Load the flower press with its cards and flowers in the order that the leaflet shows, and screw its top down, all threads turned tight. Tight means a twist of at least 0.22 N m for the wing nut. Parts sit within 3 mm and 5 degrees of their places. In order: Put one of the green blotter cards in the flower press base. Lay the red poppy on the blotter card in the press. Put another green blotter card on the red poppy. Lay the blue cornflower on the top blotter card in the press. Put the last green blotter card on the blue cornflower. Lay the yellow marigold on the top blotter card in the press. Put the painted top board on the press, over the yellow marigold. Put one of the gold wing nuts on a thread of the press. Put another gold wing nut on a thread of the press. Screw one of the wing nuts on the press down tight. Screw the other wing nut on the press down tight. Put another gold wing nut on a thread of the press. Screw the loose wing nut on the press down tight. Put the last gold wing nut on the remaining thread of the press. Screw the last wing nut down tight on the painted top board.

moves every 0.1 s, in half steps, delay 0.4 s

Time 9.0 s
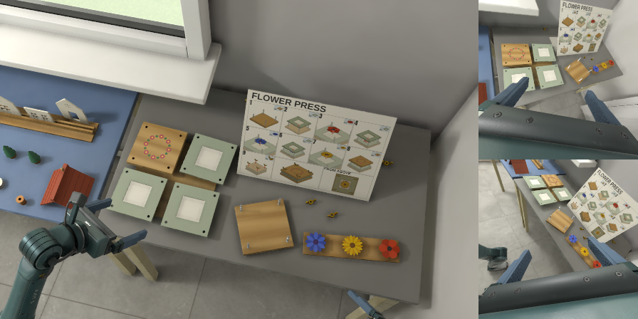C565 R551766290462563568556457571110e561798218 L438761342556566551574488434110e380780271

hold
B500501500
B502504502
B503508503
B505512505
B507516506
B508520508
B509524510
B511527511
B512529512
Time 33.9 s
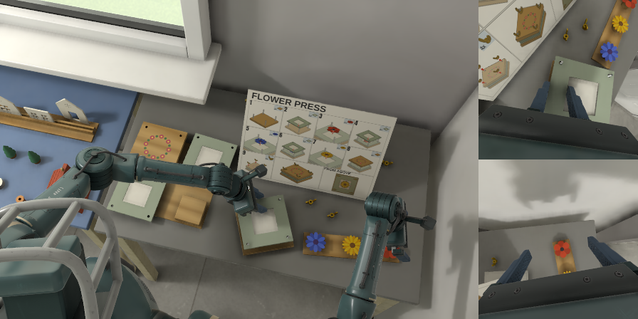C565 R606801344548588496490500400110e554768277 L517825374551586503518492402034e415765374

L500528500
L500532500
L500526500
L500518500500500500512
L499508502
L500504500
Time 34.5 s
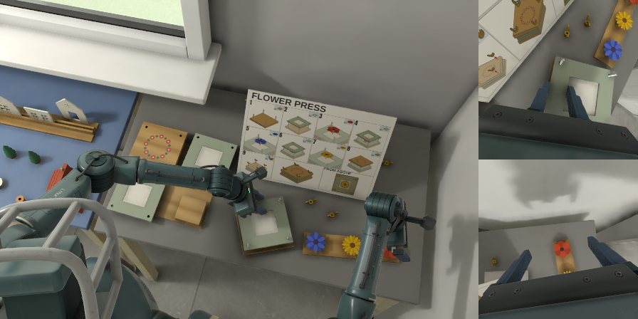C565 R606801344548588496490500400110e554768277 L517830374551586503518492402034e416767373

hold
hold
hold
R500508500500500500460 L498490499
R500520500500500500460 L498480499
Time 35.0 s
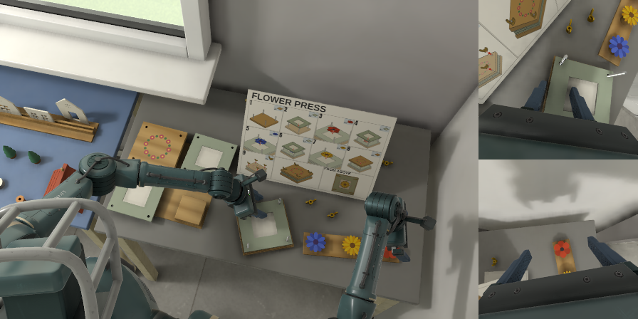C565 R606801344548588496490500400110e554768277 L517833374551586502518492402046e416769372

R499538502500500500460 L499462502
R499550502500500500464 L496450505500496500500
R497558501 L484446516500490500500
R497556501 L469452530502480501500
R497544501 L449468549502468501500
R499526502 L432484562504458501500
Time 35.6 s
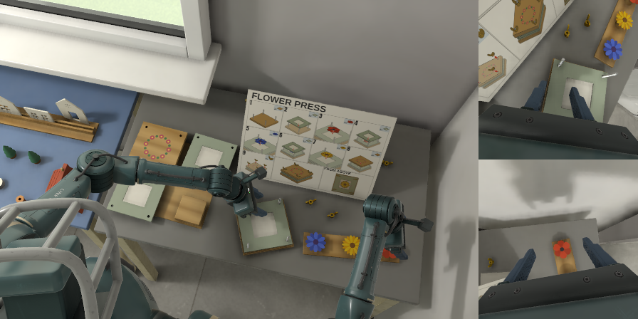C565 R606807344548588496490500400088e554770276 L517827374551586503518492402046e416767373

R500512500 L420494575504450501500
R500504500500498500500 L416498580504448501500
L413500582504446501500
L412500579504446501500
L410500579504446501500
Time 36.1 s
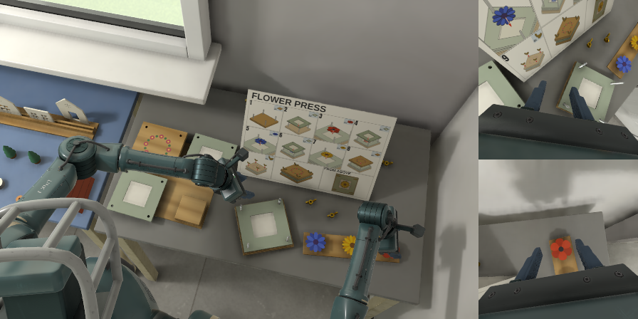C565 R606818344548588496490500400065e552774277 L504818385547586518544495410046e406762380

L412500579504446501500
L418500573504452501500
L428500561504458501500
L448500544502470501500
L468500528502480501500
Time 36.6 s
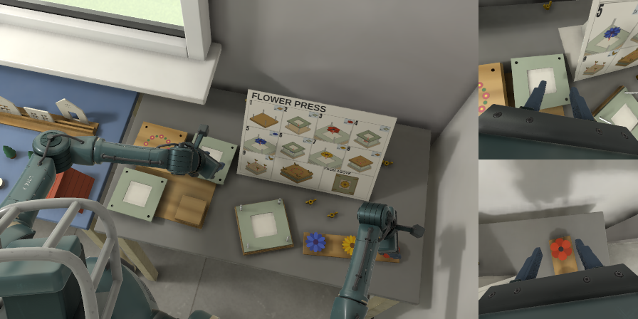C565 R606818344548588496491500400065e552774276 L480818406531585542582498442046e390762383

L485500514
hold
hold
hold
hold
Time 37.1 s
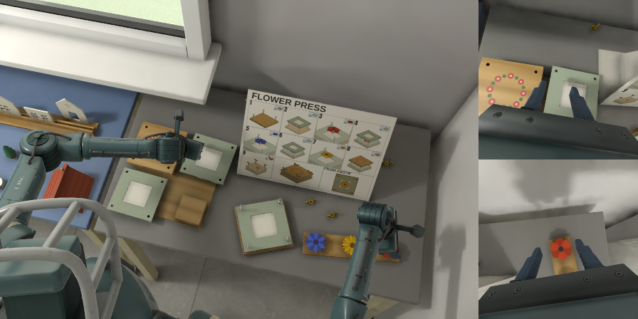C565 R606818344548588496491500400065e552774276 L465818419517584551595500469046e382762384

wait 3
R503506499
R503516499
R501530498500502500500
R500538500
R501542503
R502540501
R501534498
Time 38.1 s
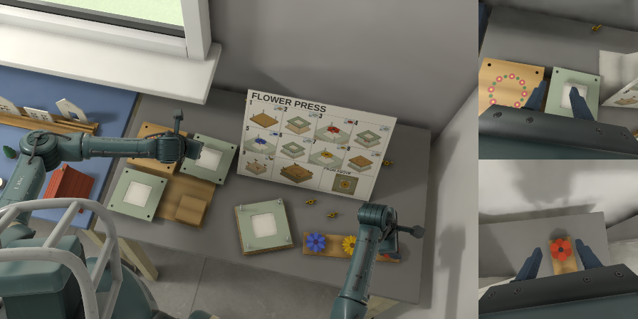C565 R606820344548588496491500400065e551775276 L466818419517584551595500468046e383762384

R500526500
R500518500
R499510502500500500489
R500506500
R500504500
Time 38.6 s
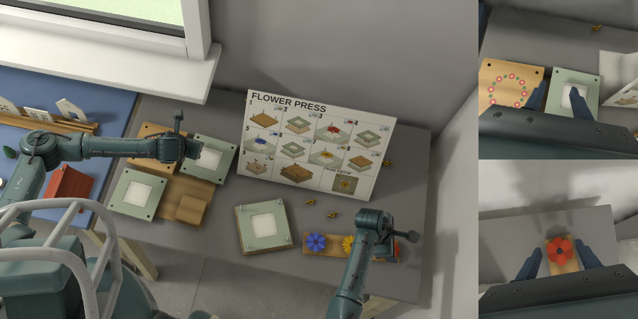C565 R607830344548588495490500400065e549777278 L466818419517584551595500468046e383762384

hold
hold
hold
hold
R500498500
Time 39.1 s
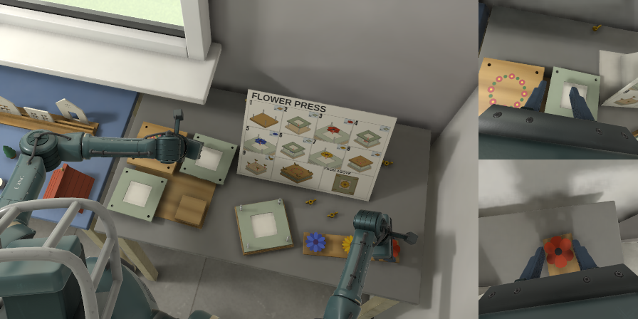C565 R607833344548588495490500400054e549778278 L466818419517584551595500468046e383762384

R500496500
R500490500
R500482500
R500468500
R500458500
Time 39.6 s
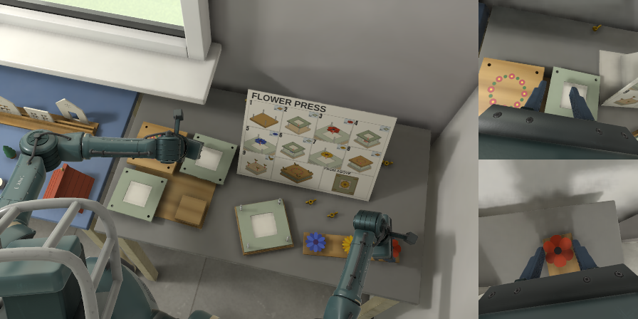C565 R606833344548588495490500400054e549778278 L466818419517584551595500468046e383762384

R500452500
R500454500
R500464500
R500478500
R500488500
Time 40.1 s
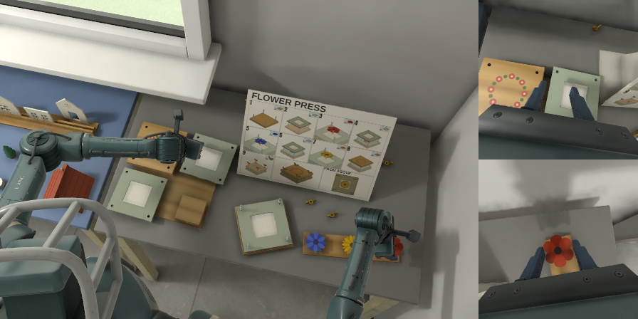C565 R606825344548588496490500400054e551776277 L466818419517584551595500468046e383762384

R500496500
hold
hold
R489500503
R473500506500498500500
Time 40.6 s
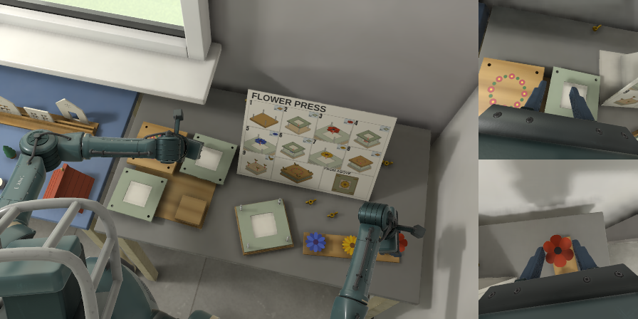C565 R606818344548588496490500400054e552774276 L466818419517584551595500468046e383762384

R450502512500496500500
R431502514500494500500
R410502518500490500500
R399500523500490500500
R394502523499490502500
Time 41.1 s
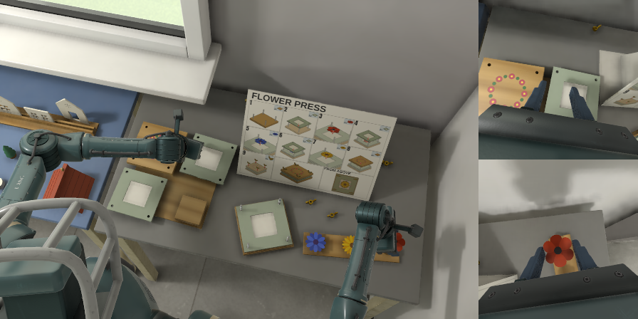C565 R603818345548588496491500400054e551775276 L466818419517584551595500468046e383762384

R394502523499490502500
R394502523500490500500
R392500523498490499500
R394502523498490499500
R394502523499488502500
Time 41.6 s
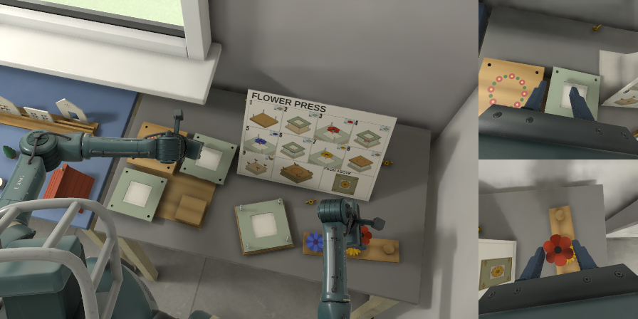C565 R578818350548588500500500400054e548780275 L466818419517584551595500468046e383762384

R394502523499488502500
R394500523500490500500
R394502523500490500500e458528541
R401504521500490500500e464518541
R417512518499492502500e472510535
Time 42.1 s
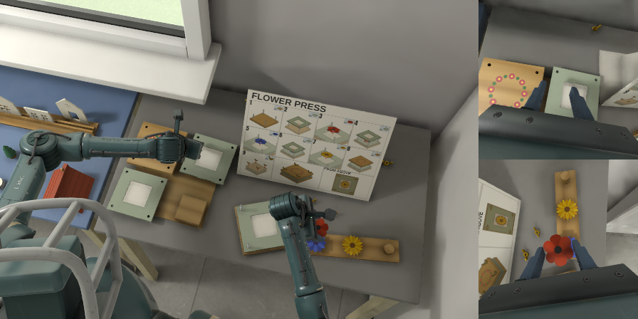C565 R552818355548587504508500400054e543785280 L466818419517584551595500468046e383762384

R435522513499494502500e475510526
R458532508e480512510
R478534504500498500500
R493528502
R497520501
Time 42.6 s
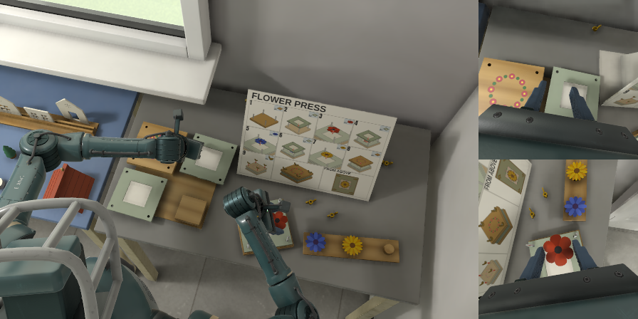C565 R526819360548587509517500402054e534790290 L466818419517584551595500468046e383762384

R500510500
hold
hold
hold
hold
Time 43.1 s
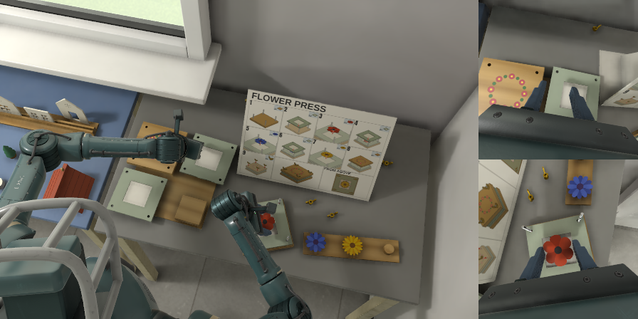C565 R519826361548587509519500402054e530793291 L466818419517584551595500468046e383762384

R502504501
R501508503
R499514502
R497514501
R499512502
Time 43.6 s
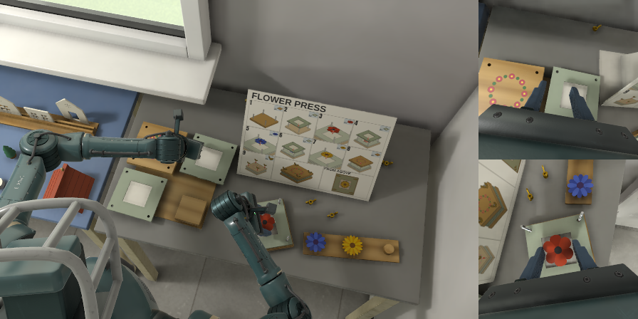C565 R519827361548587509519500402054e530793291 L466818419517584551595500468046e383762384

R499508502500500500506
R500506500
R500504500
R500502500
hold
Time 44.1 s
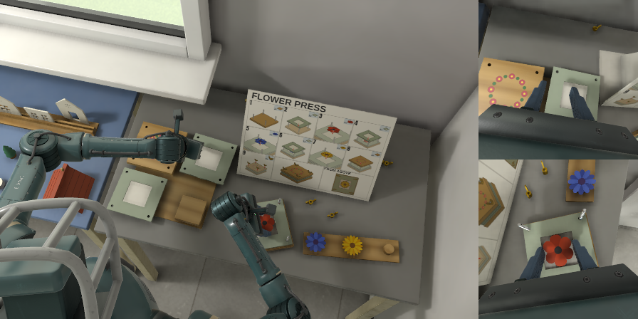C565 R519830362548587509519500402054e530793291 L466818419517584551595500468046e383762384

hold
R500496500
R500494500500498500500
R502492501500488500500
R501490503500478500470
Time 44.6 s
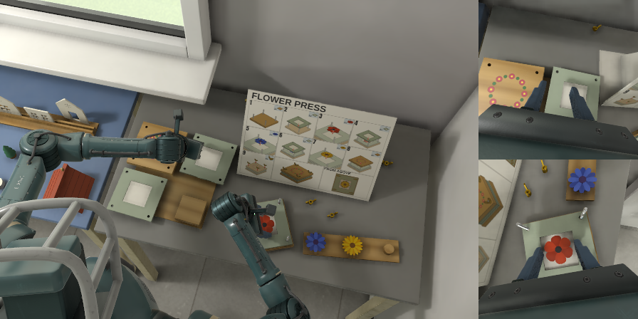C565 R519831362548587509519500402060e530794291 L466818419517584551595500468046e383762384

R503492503499464502500
R503496505499454502500
R503498503499448502500
R501498504499446502500
R501500504499448502500
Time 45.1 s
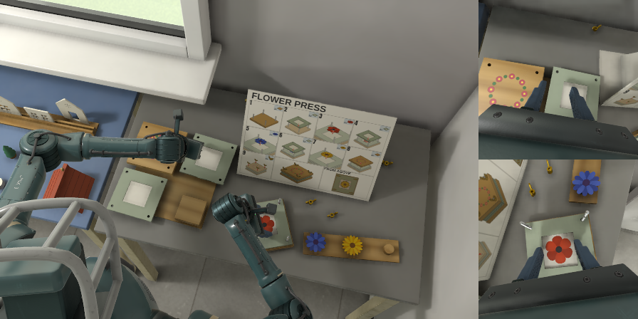C565 R519829362547587513527500404056e532792290 L466818419517584551595500468046e383762384

R501500503499452502500
R501500503499466502500
R499498502499478502500
hold
R501500498500496500500
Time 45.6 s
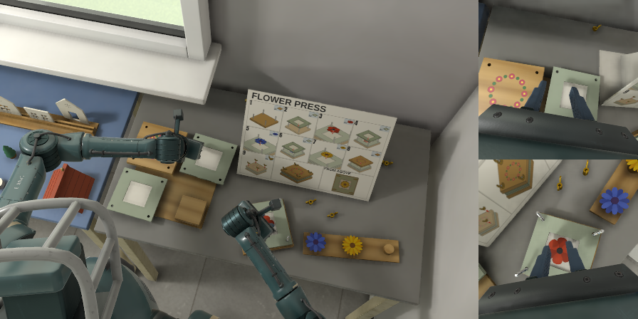C565 R520828363535588532567500426030e541787282 L466818419517584551595500468046e383762384

hold
hold
hold
R499504502
R499506502500502500491
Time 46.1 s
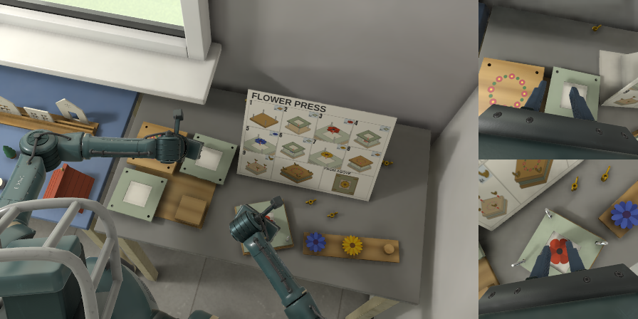C565 R520828363528588538580500440030e544784278 L466818419517584551595500468046e383762384

R500510500
R500510500500500500500
R500510500
R500508500
R500506500
hold
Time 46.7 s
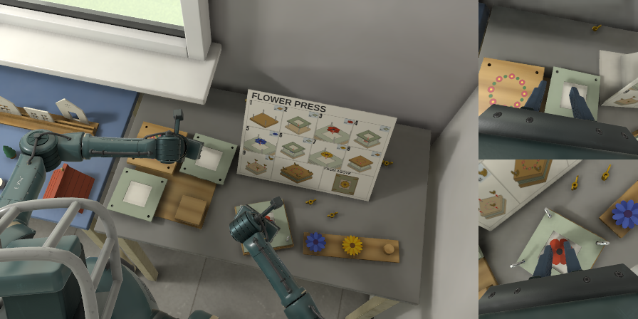C565 R520830363528588537580500439021e544785278 L466818419517584551595500468046e383762384

hold
hold
hold
hold
R502502501
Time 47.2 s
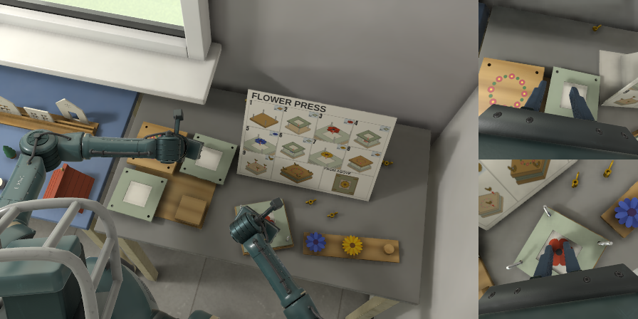C565 R520831364528588538580500440021e544785278 L466818419517584551595500468046e383762384

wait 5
R497500497
R495500496
R497500497
hold
hold
hold
hold
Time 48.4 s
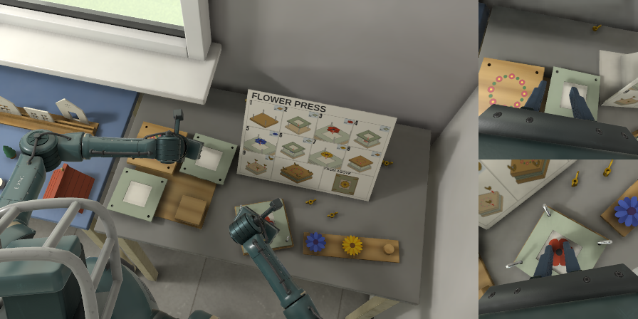C565 R520831363528588538580500440021e544785278 L466818419517584551595500468046e383762384

R500496500
R500492500500500500525
R500488500
R500488500
hold
hold
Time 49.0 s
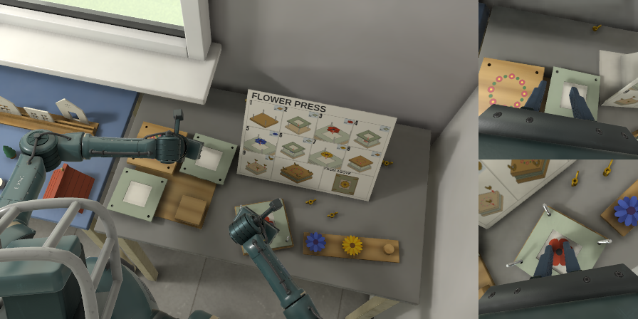C565 R520830363528588538580500440025e544785278 L466818419517584551595500468046e383762384

hold
R500492500 L501510498500498500500
R500482500 L499522497
R502468501500502500500 L499538497
R507458498500506500500 L499546497500498500500
R521456492500516500500 L501544498
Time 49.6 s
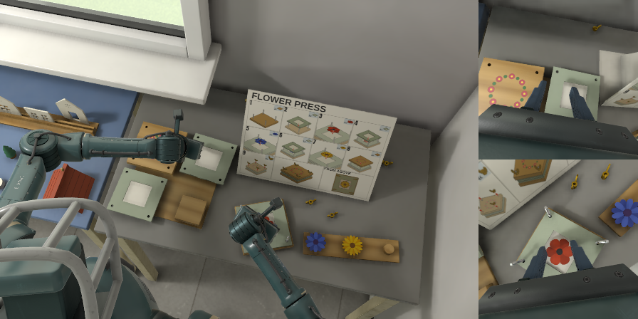C565 R520829363528588537580500440046e544784278 L466818419517584551595500469046e383762384

R536462486500528500519 L500536500
R552476481500542500500 L500526500
R565488474500552500500 L500516500500500500485
R572496470498558499500e498506493 L501508498
R575500469499560497500 L500504500
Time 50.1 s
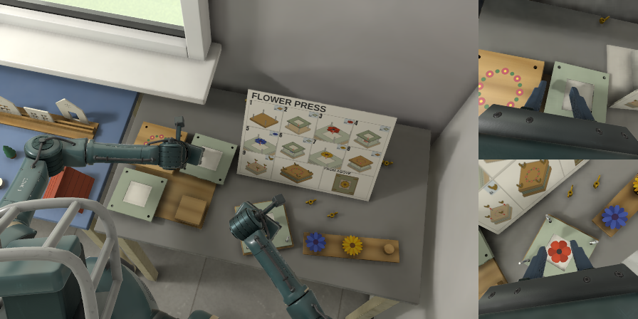C565 R523819362531588535575501433046e546781279 L466828418516584552595500470046e384767382

R573500468501560498500 L500502500
R573500468501560498500
R565500472500554500500
R553500477500546500500
R536498484500532500500
